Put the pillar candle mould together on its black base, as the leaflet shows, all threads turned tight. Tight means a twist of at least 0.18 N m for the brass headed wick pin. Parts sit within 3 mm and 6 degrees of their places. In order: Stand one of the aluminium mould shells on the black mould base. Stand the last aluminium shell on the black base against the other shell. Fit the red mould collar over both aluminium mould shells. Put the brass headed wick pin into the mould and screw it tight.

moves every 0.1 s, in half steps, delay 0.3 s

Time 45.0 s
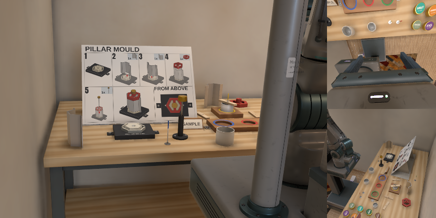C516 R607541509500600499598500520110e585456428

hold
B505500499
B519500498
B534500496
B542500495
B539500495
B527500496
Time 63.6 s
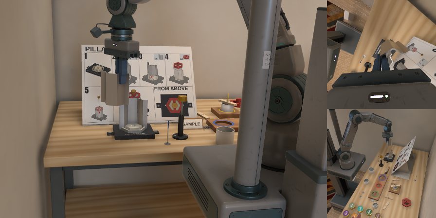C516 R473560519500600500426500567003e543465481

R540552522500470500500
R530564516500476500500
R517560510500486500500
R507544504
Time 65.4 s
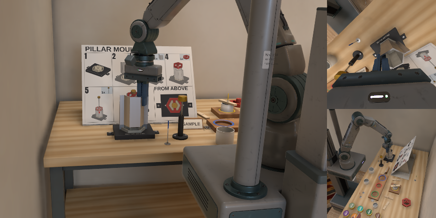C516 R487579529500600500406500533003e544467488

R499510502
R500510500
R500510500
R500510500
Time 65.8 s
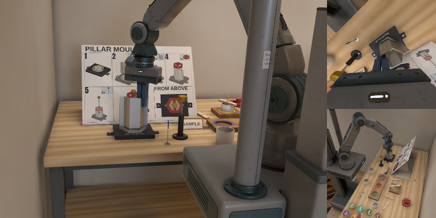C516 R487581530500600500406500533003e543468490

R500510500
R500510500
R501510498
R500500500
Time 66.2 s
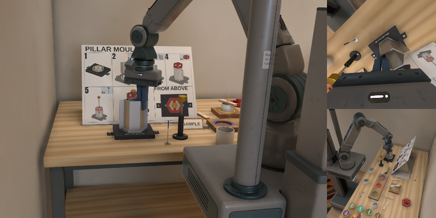C516 R487584530500600500406500533003e542468491

hold
hold
hold
hold
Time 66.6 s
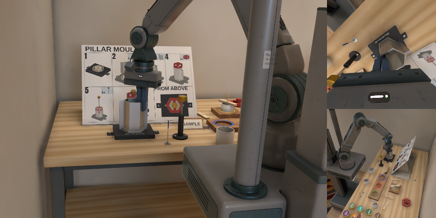C516 R487584530500600500406500533003e542469491

hold
R503500499500500500517
hold
hold
hold
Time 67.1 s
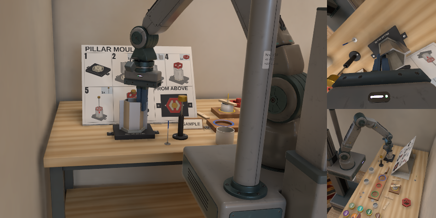C516 R487584530500600500406500533003e542469492

hold
R500484500
R500464500
R500442500
R503430502500500500503
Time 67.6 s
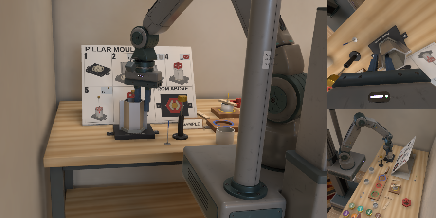C516 R487584530500600500406500533020e542469491

R524430519498504499500
R552440538499510497500
R573462556501514498500
R586484562501516498504
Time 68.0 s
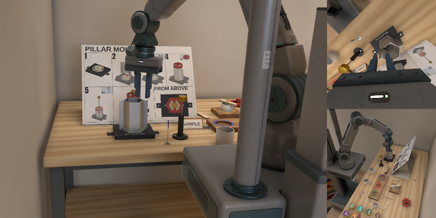C516 R488571531500600500406500533023e546465487

R589500566501516498500
R589508566501516498503
R589512566501516498500
R589512566501516498500
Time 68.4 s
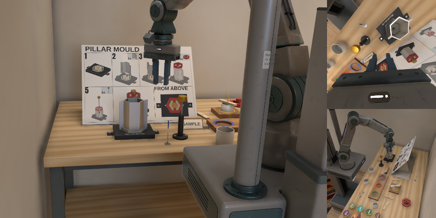C516 R504564543501600500410501543027e554462486

R587512569502518497500
R586510571502518497505
R585510573501516498500
R582512576501516498500e507518539
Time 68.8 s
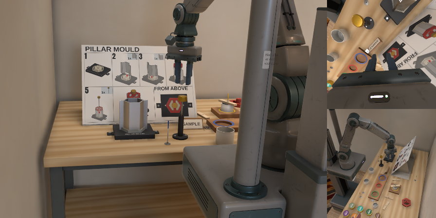C516 R524567557502600501416501554030e559463490

R578512576502518497500
R574510578504518498504
R575510581503516499500
R574512582503516499503
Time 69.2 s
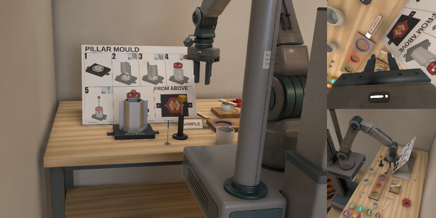C516 R540569571503600501422502563035e561466498

R570512585501518498500
R567510586502518497500
R565512589504516498500
R562512590503516499505
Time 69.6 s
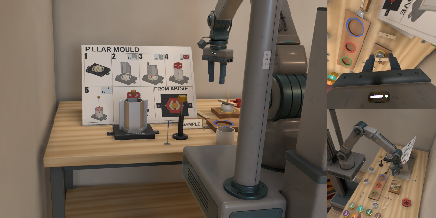C516 R558571590505600502432502574042e564472510

R562512590503516499500
R562514590503516499500
R560520586503516499500
R558528582504516498503
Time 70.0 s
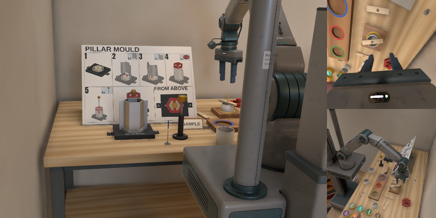C516 R572574609506600502442502582047e568484524

R550542572504514498500
R541554560503512499500
R525556539
R511546516
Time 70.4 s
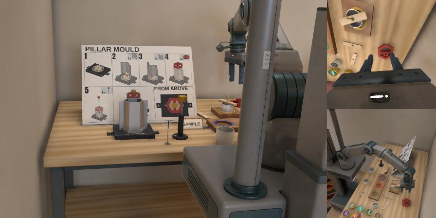C516 R585579628508600503453501588050e574502538

R502526504
R500510500
hold
hold
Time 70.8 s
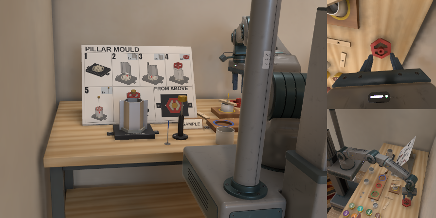C516 R589590634508600503456501590050e578519546

R500500500500502500500
R500500500
R500504500
R501514498
R501526498502502501496
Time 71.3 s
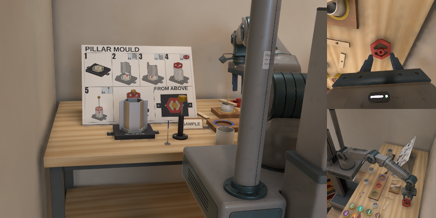C516 R589590634508600503456501590050e578519546

R501534498
R501534498500502500497
R503532499
R502524501
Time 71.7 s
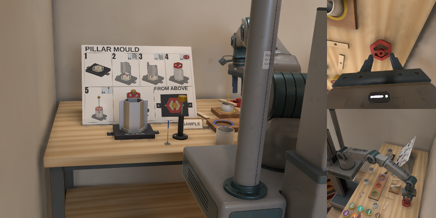C516 R589593634508600503457501590049e578519546

hold
hold
R500500500501500498460
R500500500500500500460
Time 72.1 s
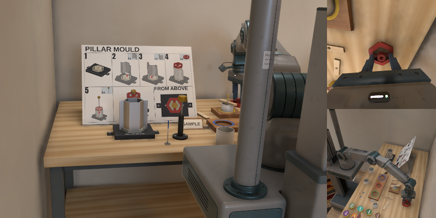C516 R590600634508600503458500591043e578522547

R500500500500500500490
R500500500500500500490
R501500498500500500490
hold
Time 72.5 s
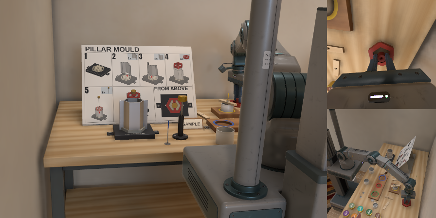C516 R590600634508600504458500591022e578522547

hold
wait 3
R500478500
R498452499
R497422493
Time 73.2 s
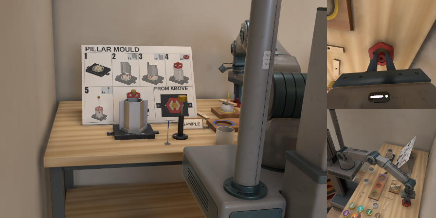C516 R590600634508600503458500591022e578522547

R491408485
R480404464500502500500e478416463
R469414444
R458434423500504500500
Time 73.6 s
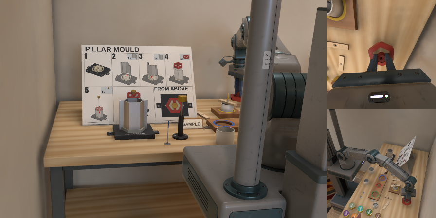C516 R590591634508600504458500591022e578517545

R454458411500506500500
R448476405
R445488401498504499500
R445492401497506501500
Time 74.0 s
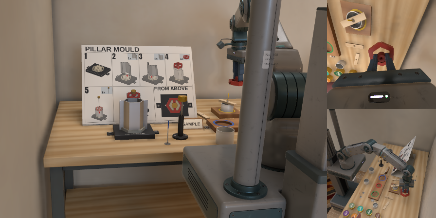C516 R583573622508600504460499592022e573496534

R445492401497506501500
R443494405498506499500
R438494406
R433492410499504502500
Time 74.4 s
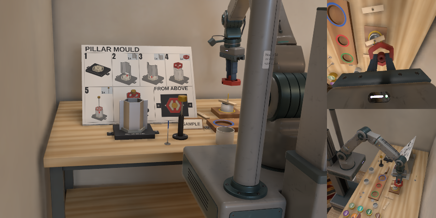C516 R572569601508600504463499593022e567478518

R429492412499506502500
R424492416497506501500
R419492422498506499500
R415492427500506500500
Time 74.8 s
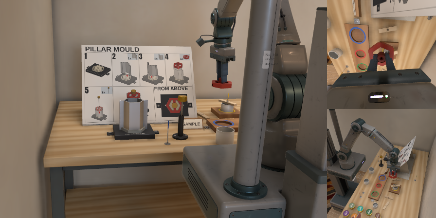C516 R558568581508600504467499594022e563468502

R413492431500504500500
R409494435497504501500
R404494439497506501500e472496473
R401492447499506502500
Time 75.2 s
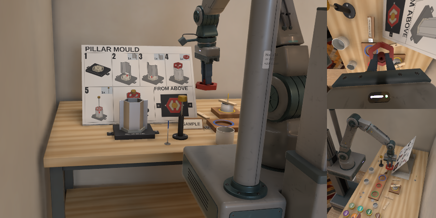C516 R541567564509600503471499596022e559463491

R400492449500506500500
R401494451500506500500
R398494452
R399496455499504502500
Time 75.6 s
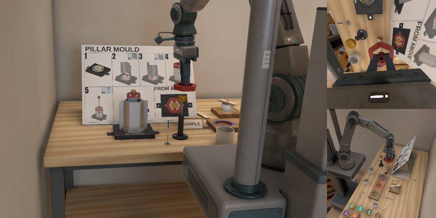C516 R520565551508600502475500597022e554462485

R403500455499506502500
R410510459
R420516463500504500500
R446526474
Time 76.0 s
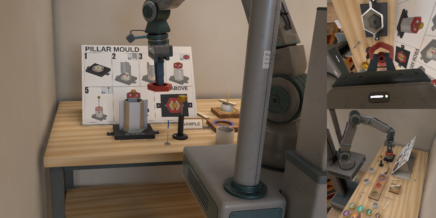C516 R501564542509600502478500598022e546464483

R473530486
R490520497
hold
R500500500
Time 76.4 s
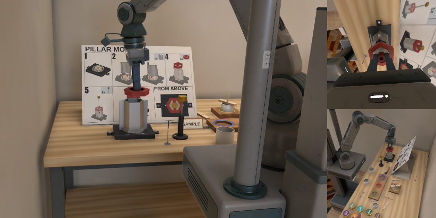C516 R482567533509600502482500598022e537468484

hold
hold
hold
R500502500
R500506500499502502500
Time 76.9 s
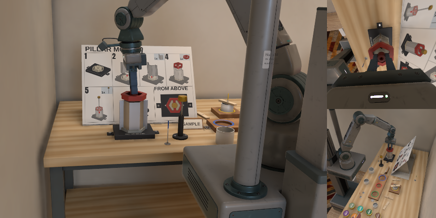C516 R480570533509600502482500598022e536469485

R500510500
R502510501
R502510501
R500510500
R500510500
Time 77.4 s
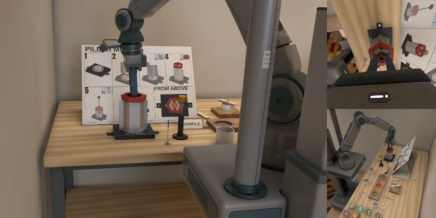C516 R480571533508600501482500598022e536469485

R500512500
R500512500
R500510500
R500500500
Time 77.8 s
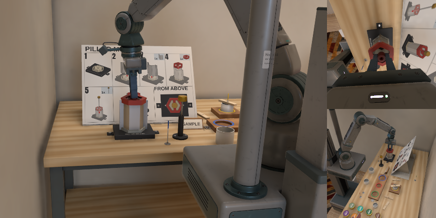C516 R480574533508600501482500598022e535469486

hold
hold
hold
hold
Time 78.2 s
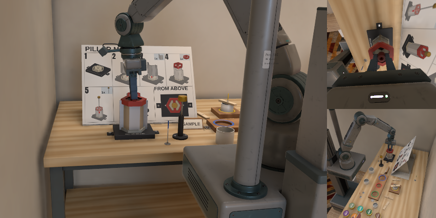C516 R480574533508600501482500598022e535470486

hold
R503500499500500500518
hold
R500500500
hold
R500492500
R500472500
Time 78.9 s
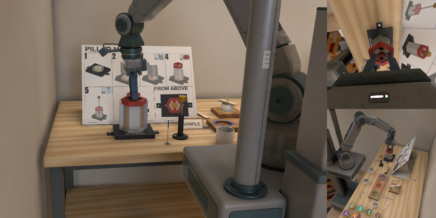C516 R481574533508600501482500598040e535470486

R510454499500496500500
R531444495499484502500
R551446493498474503504
R565462490498468503500
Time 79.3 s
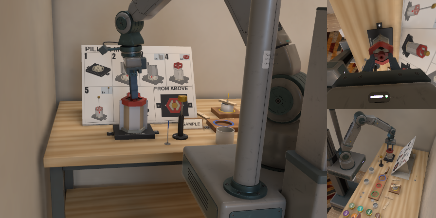C516 R480573533508600501482500598040e536469486

R572480490496466502500
R573492491496464502503
R573496491498464503505
R572500490498464503500
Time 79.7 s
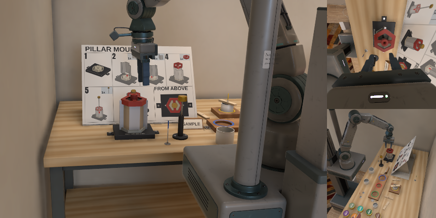C516 R490561531506600502466501594044e547463481

R571502492498464503500
R568506492500466504500
R559510491501472503503
R541514494499480502500
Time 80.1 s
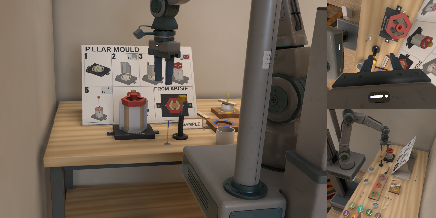C516 R504560529503600501445501583049e558458475

R523516497499488502500
R509510501500496500500
hold
hold
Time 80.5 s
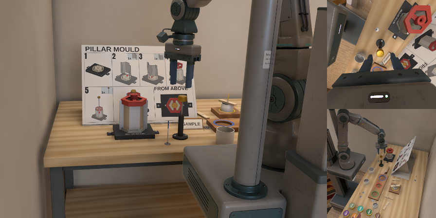C516 R518562527500600500427500568052e565457470

hold
hold
R500506500500494500500
R502514501497488501497
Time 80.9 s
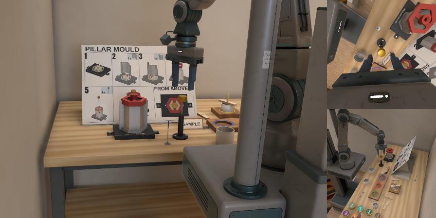C516 R519564527500600500425500566052e565457470

R502522501497482501500
R501526503497478501497
R502530501499478502500
R502532501499478502500
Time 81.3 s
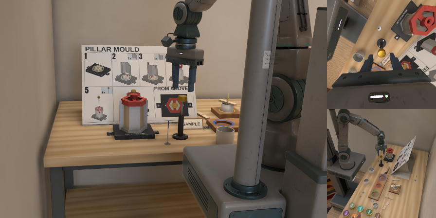C516 R520566527500600499421501561049e564457471

R503526499500482500500
R500518500500488500500
R500510500
R500504500500498500497
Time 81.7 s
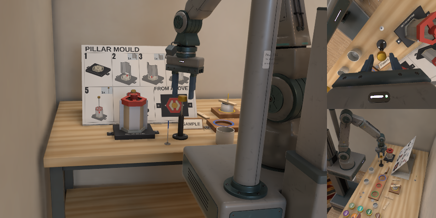C516 R520572527499600498412501547046e562458475

R500500500500500500497
R500498500500500500460
R500498500500500500460
R500500500500500500490
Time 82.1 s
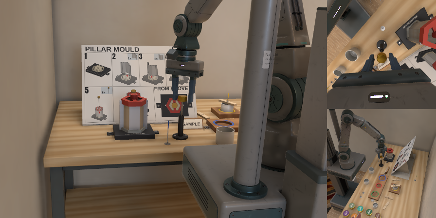C516 R520574527500600498410501544043e561458476

R500500500500500500490
R500500500500500500490
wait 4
R500478500
R500456500
R501438498
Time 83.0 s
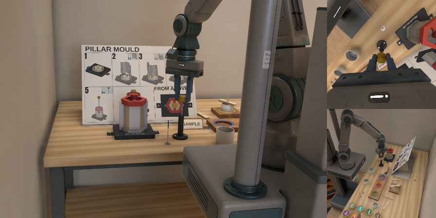C516 R520574527500600498410501544027e561458476

R501428498
R497422501500498500500
R492420502500496500500
R469424505500484500500
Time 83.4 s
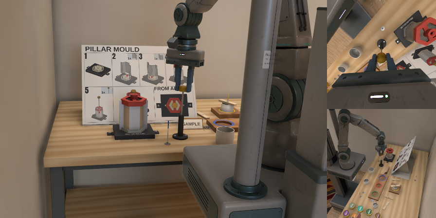C516 R520564527499600498410500544027e564457472

R447432505500472500500
R435448507502466501500
R432464508502464501500
R431474509502464501500
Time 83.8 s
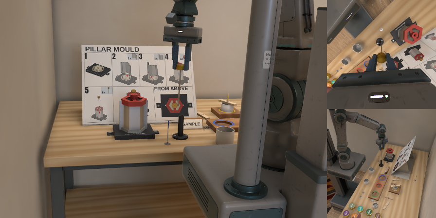C516 R517549528499600498408500539027e568456466

R429482508502464501500
R432484508502464501500
R432486508502464501500
R436490508502464501500
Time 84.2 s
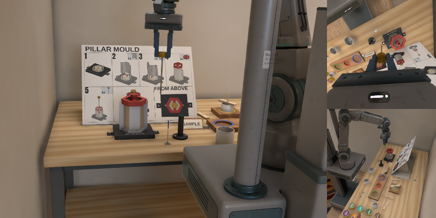C516 R502540529500600499401500513027e562457471

R442494507500468500500e460514523
R457500505500478500500e467512515
R471506501502486501500
R487506502502492501500
